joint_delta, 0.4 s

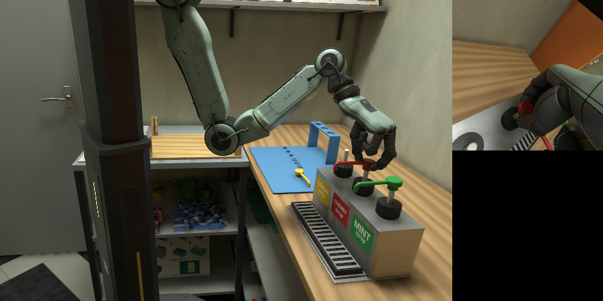R joints 44 13 122 -24 -101 28, 401 -403 227, 1 -4 -100, 11 -99 4, 24, tips 20 34 148, 31 77 150, 7 78 149, -14 51 67. Torso joints 771. Base. Camera -309 -800 533, 53 77 -37, 83 -56 3

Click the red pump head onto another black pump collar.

R500506507500485493486t502521494i498489497m501491497r500501500 B500500500
